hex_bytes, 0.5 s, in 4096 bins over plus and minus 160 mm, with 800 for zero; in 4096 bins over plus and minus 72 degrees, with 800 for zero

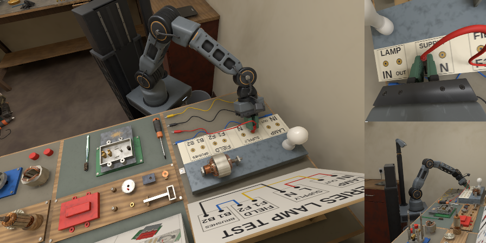R 230 567 367, 20 77 -61, -96 3 -27, 12. Base. Camera 643, -6 82 57, 100 8 0

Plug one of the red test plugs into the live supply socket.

8677F47878098127FEFFC8008007FF
